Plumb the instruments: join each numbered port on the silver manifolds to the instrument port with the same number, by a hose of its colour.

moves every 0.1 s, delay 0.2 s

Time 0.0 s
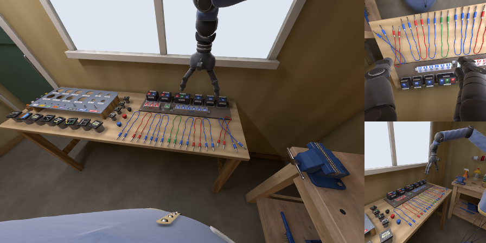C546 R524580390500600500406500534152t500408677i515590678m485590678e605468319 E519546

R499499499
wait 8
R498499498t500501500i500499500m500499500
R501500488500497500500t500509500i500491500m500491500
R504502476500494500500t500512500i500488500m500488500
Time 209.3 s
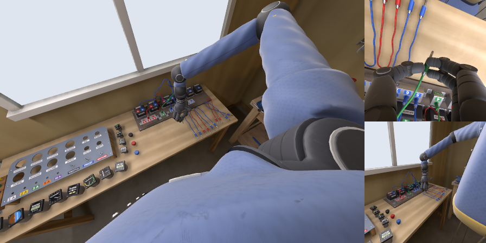C557 R503686386503600495429499429003t500487658i515511658m485514660e588543396 E476557

R521472529519480512500e572489468
R517473529517481513500e573494463
R511474529516482514500e572506459
R493477528514484513500e551511469
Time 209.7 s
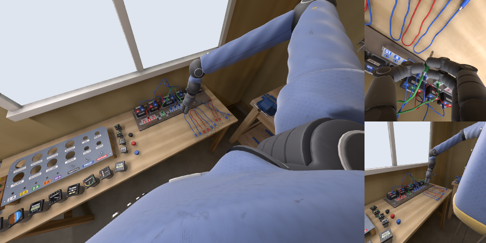C557 R510676398488598518449509414002t500487658i515511658m485514660e613535386 E476557

R470480529511487512500e519509488
R451483528508489511500t500507495i500504503e495508504
R443485526507490510500m500489493e484506511
R443488526506491509500t500508495i500503503e477506515
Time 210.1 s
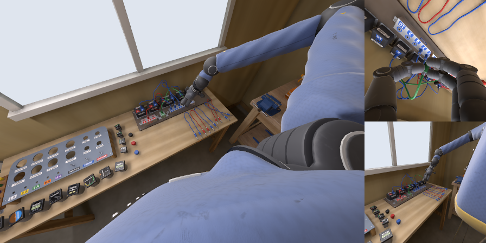C557 R504666413464588531469520407002t500487658i515511659m485514660e630537376 E476557

R446491527505492508500m500488493e474508516
R453498534504494507500t500508494e471511517
R461510542e466512518
R469524544501499502500e462518519
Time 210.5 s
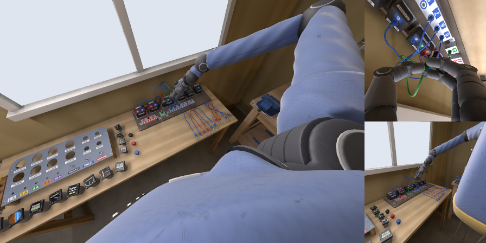C557 R484662423452581532478524406002t500487658i515511659m485514660e621538382 E476557

R476538538e464525517
R483538527500500501500e472526512
R490531515
R495520506
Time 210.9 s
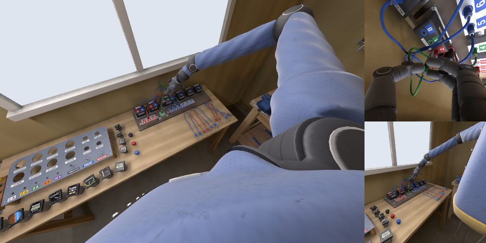C557 R470674442448579532481525405002t500487658i515511659m485514660e606545389 E476557

Rt500509495i500496498m500489496
Rt500506497i500498499m500492497
hold
Rm500491496
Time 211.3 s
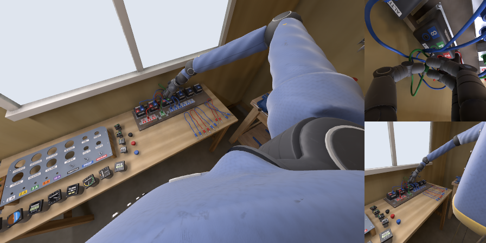C557 R468679445447579532480525405002t500488658i515510658m485514661e601549391 E476557

hold
hold
hold
hold
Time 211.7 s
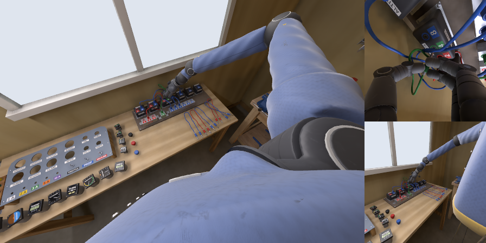C557 R468679446447579532480525405001t500488659i515509658m485514661e600549392 E476557

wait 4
R498497500
R497495501
R496494501
R496494500
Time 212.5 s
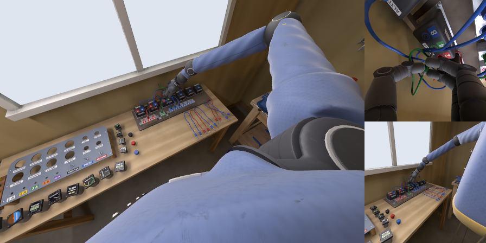C557 R468679446447579532480525405001t500488659i515509658m485514661e600549392 E476557

Re497499501
hold
hold
hold
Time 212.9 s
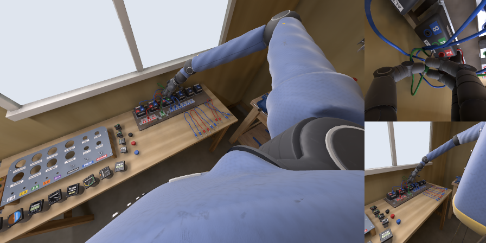C557 R467678446447579532480525405001t500488659i515509658m485514661e599549392 E476557

R499498499
hold
hold
R499497498
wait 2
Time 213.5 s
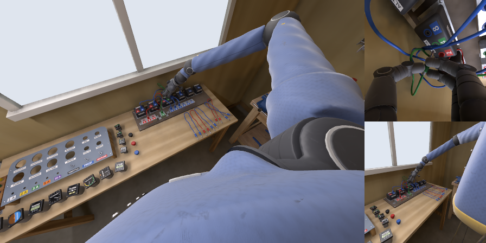C557 R467678446447579532480525405001t500488659i515509658m485514661e599549392 E476557

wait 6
R500499498
hold
hold
hold
R499504499
R499510499
R499513499
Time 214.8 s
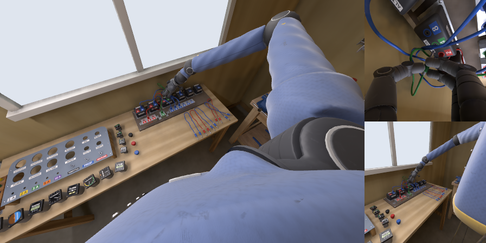C557 R467678446447579532480525405001t500488659i515509658m485514661e599549392 E476557

R499512500
R498509500
R496505499e494503502
R495502499
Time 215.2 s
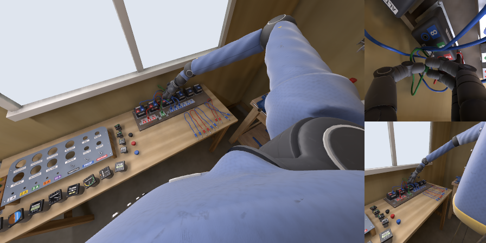C557 R466683446447579532480525405001t500488659i515509658m485514661e598552392 E476557

R495501499
hold
R499500499t500507496i500500501
Rt500508495i500499500m500490496
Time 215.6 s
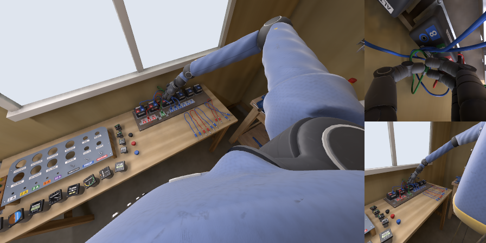C557 R465686447447579532480525405001t500488659i515508657m485513661e595553393 E476557

R500500499t500509495m500490495
R502499498i500499500m500489495
R505499496
R506498495t500509494i500499500
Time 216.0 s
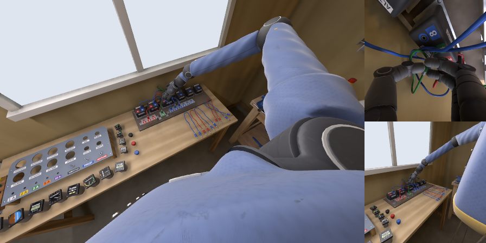C557 R465686447447579532480525405000t500488659i515507657m485513661e595553393 E476557

R507498495t500508495m500489495
R507499495t500510494m500488494
R507500496i500499500e510509496
R505500497t500507496i500501501m500490495e509512496
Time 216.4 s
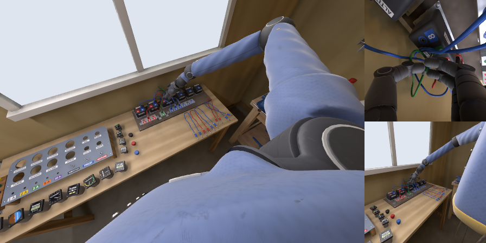C557 R467685446447579532480525405000t500488659i515506657m485514662e598553392 E476557

R504500497t500505497i500503502m500491496e509511496
Rt500506497m500490496e504507498
Rt500507496i500501500m500489495
R500499499t500508495i500499499
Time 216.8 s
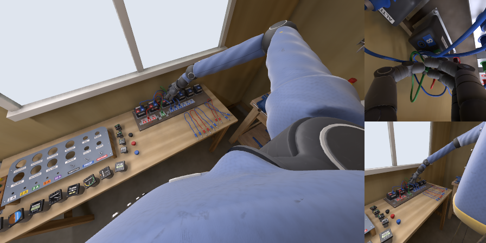C557 R469686445447579532480525405000t500488659i515507657m485515662e602556391 E476557

Rt500507496i500499500
Rt500508495i500499500
Rt500509494i500499499m500488494
Ri500498499m500487494
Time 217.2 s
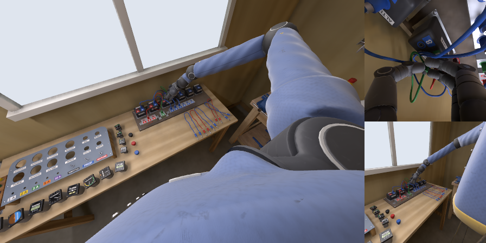C557 R470686445447579532480525405001t500488660i515508658m485515662e602556391 E476557

Rt500510493m500487493
R500500499t500513492i500496499m500484492
R500502499t500519487i500492496m500479488
R500504499t500521484i500491494m500477486
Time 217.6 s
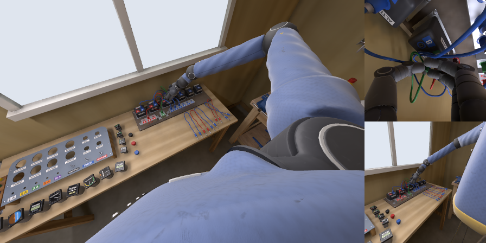C557 R470686445447579532480525405000t500488659i515506657m485515662e602556391 E476557

R500505499t500521484i500492495m500475486
R500506498t500521484
R501508498
R501510498
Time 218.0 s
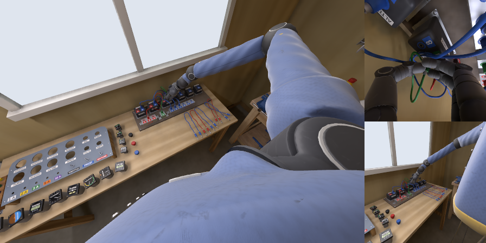C557 R469687445447578532480525405000t500489659i515502655m485515663e602557391 E476557

R500507499
R500509498499500498500
R500510498497500494500
R501510498494500490500
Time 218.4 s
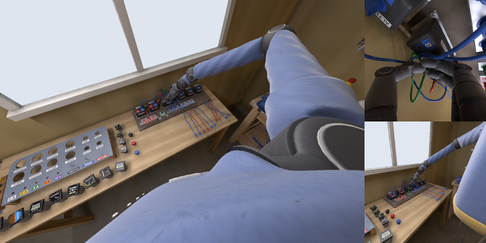C557 R469689445447578532480525405000t500490659i515501655m485515662e602559391 E476557

R501511497493500488500
R501513497493500488500
R501511497493499487500
R502509497493500488500
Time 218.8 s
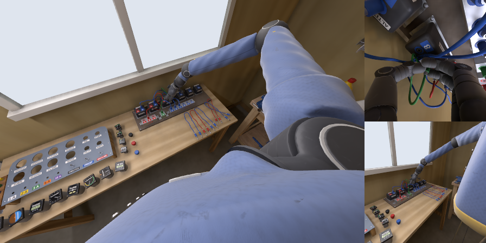C557 R470691445457586527482521404000t500490658i515501655m485515662e595556394 E476557

R503510496495500492500
R503512497
R504514497499500498500
R503516497
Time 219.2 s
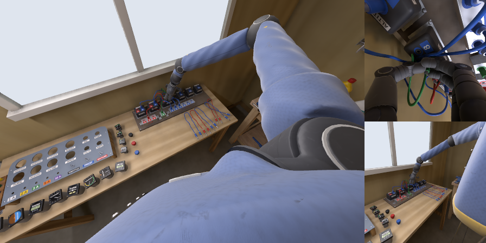C557 R470692445466592520485516402000t500490658i515501655m485515662e586553397 E476557

R502518497
R502519497
R502519497
R499499500500500500500
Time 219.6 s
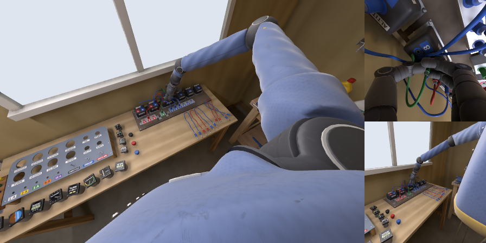C557 R469692446466592521484516403000t500490657i515501654m485515661e584554398 E476557

hold
hold
hold
hold
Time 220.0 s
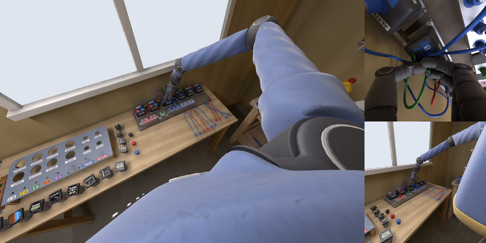C557 R469692446466592520484516403000t500491657i515501655m485516662e585553396 E476557

R499499498t500518488i500495497m500478489
Rt500510493i500501500m500483491
R499499498t500497499i500512504m500495496
R500497497t500490502i500517505m500502498
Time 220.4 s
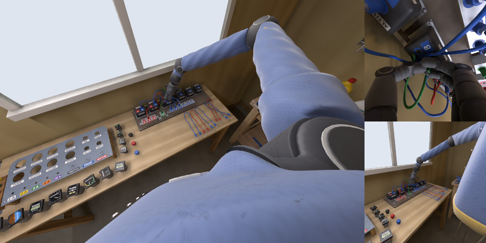C557 R469692445466592521484516403000t500491658i515501655m485516662e585553396 E476557

R504488495t500489502i500517505m500503498
R510477491t500490501i500515504
R521465484t500493500i500511503m500502499e528479493
R529459476500500499500t500499500m500501500
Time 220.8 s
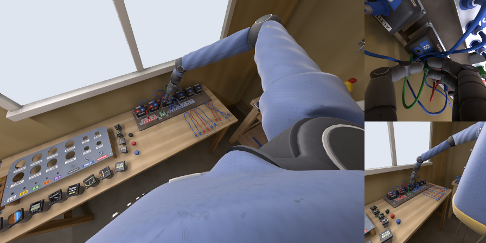C557 R471689444466592521484516403013t500481659i515516659m485518660e587552395 E476557

R534464467499501496500t500502500
R535477460497502493500i500501500m500499500e524483491
R533495455495504489500i500499500e507488497
R530508451493505487500t500501500i500498500e494493502
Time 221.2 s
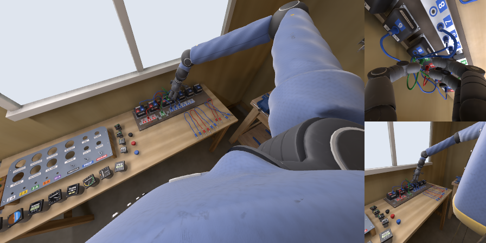C557 R483674433469593521483516403020t500479659i515524661m485519660e600542392 E476557

R528514449492506485500i500498500e486495505
R529513449492506485500i500497499e483497506
R529513448491507485500i500497499
R529512448491507485500e489515505
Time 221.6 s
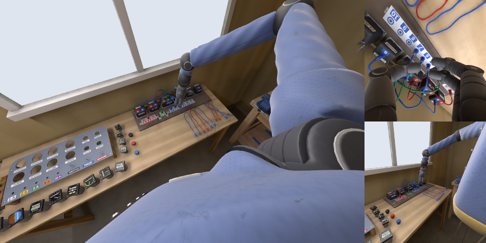C557 R497678413487598514478511403018t500480659i515522661m485518660e601538391 E476557

R530513448491507485500
R530514449491507485500i500499500
R529515449490507486500
R528514449490507486500
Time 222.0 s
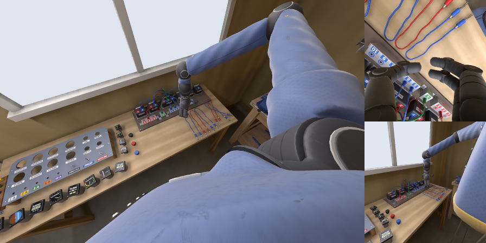C557 R510684392507600502470505405016t500480659i515519660m485518660e597543393 E476557

R529514448489507486500e483516505
R527516450489507487500e485519504
R522528459491506489500e486527503
R517538470494505492500e486532502
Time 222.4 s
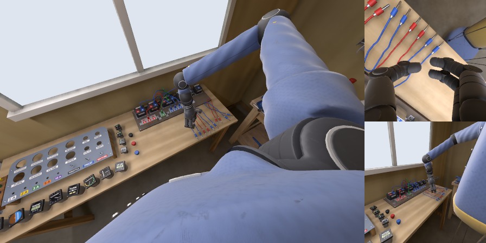C557 R523690371525596487460498408016t500480659i515519660m485518660e591548395 E476557

R508537483e488528501
R502527494498501499500e493519500
R500513499
R499504498500500500500
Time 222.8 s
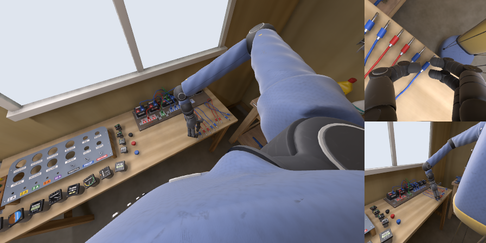C557 R530704361533592479455495411016t500480659i515519660m485518660e585559396 E476557

hold
hold
hold
R499501500498501498500
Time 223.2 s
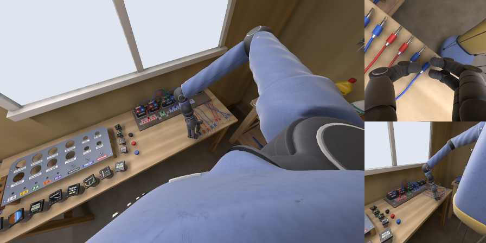C557 R530706360533592478455495411016t500480659i515519660m485518660e584561396 E476557

R499504500496502497500
R498505499496502497500
R499505499
R500504498
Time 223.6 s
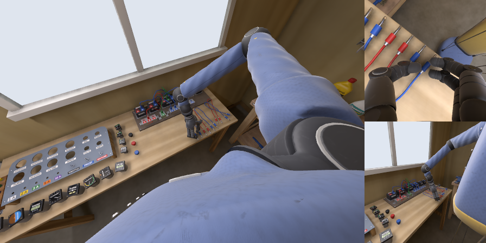C557 R529707361534590475454493412016t500480659i515519660m485518660e582562396 E476557

R500504498
R500504499
R499503499
R499503499
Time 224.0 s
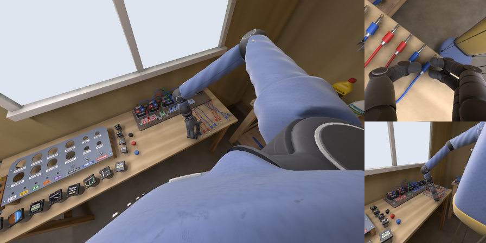C557 R529710360535589473453492412016t500480659i515519660m485518660e581564396 E476557

R499503499
R500499499
R500498499
Rm500501501
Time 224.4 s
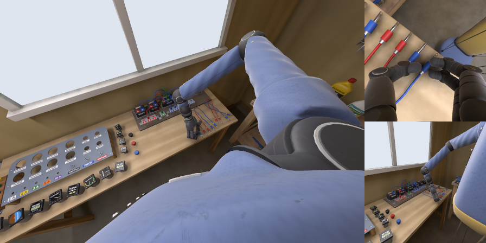C557 R529711361535589473453492412016t500480659i515519660m485518659e580566396 E476557

hold
hold
hold
Ri500499500m500500501
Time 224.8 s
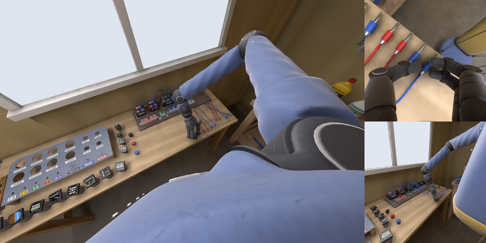C557 R529711361535590473453492412016t500480659i515519660m485518660e580565396 E476557

Rt500505500i500495500m500496501
Ri500495500
Ri500495500m500495500
Rt500504500i500495500m500495500
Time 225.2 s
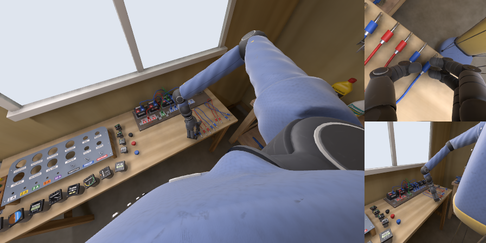C557 R529711361535590473453492412011t500483659i515516660m485517660e580565396 E476557

Rt500499500i500495500m500499500
Ri500495500
Ri500494500m500501500
R500500499i500494500
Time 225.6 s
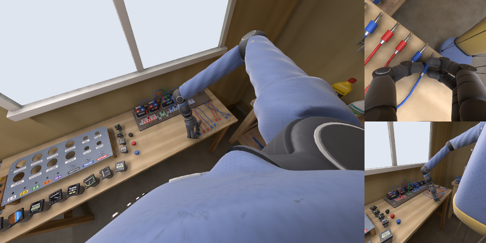C557 R529711361535590473453492412005t500485659i515510660m485514660e581565396 E476557

Ri500494500
Rt500504498i500498498m500497499
Rt500508496i500497496m500494498
Rt500510495i500496496m500492497
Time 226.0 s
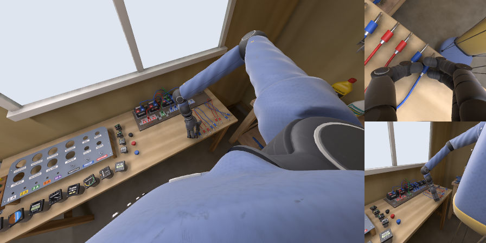C557 R530711361535590473453492412003t500484659i515504661m485515660e581565396 E476557

R501500499
Rm500491497
R500500498t500508496i500497499
hold
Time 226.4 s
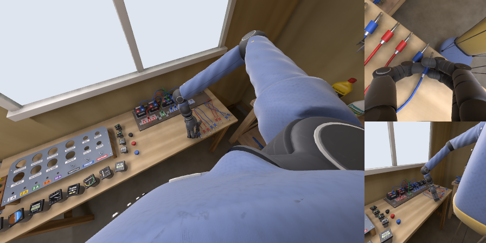C557 R530711361535590473453492412000t500487658i515501657m485515660e581565396 E476557

hold
R500499499
hold
hold
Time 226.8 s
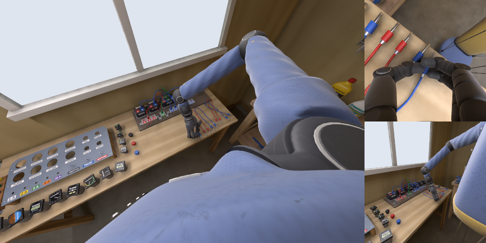C557 R530711361535590473453492412000t500488658i515500657m485514660e581565396 E476557

hold
hold
hold
hold
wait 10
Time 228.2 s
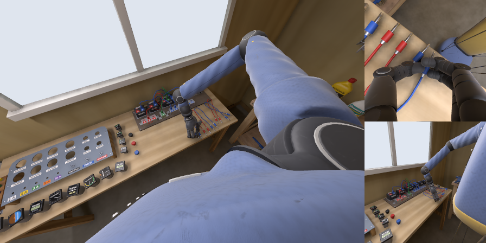C557 R530711361535590473453492412000t500488658i515500657m485514660e581565396 E476557

hold
hold
hold
hold
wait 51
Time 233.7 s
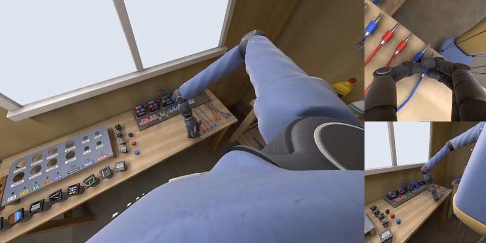C557 R530711361535590473453492412000t500488658i515500657m485514660e581565396 E476557

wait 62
R500487498501499500500
R499472499503498502500
R496456506505497505500
R491448514507496508500t500504498i500500501m500493498e527462496
R482453528509494510500t500505497m500493497e522464496
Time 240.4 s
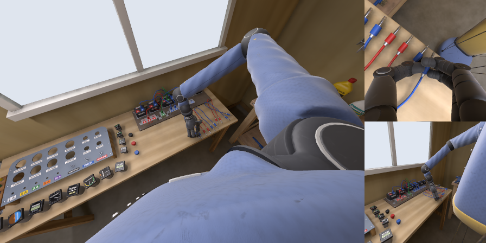C557 R530706361534591475454493412000t500488658i515500657m485514660e583562396 E476557

R474465541511493512500t500506497i500499500m500492497e520471495
R470473547512493513500t500507496i500498499m500492496e522478494
R469473549512492514500t500508495m500491495e525482492
R470474549512492515500t500509494i500497498m500490495e528487490
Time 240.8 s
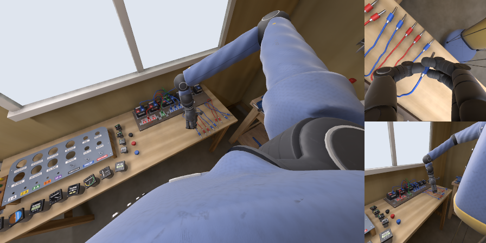C557 R522688373522597489462499408000t500488659i515501658m485514661e592548395 E476557

R471474548511493515500e529491489
R470473548511493516500i500497498e530494488
R469473549511493516500e531496487
R470474550511493517500e530501487
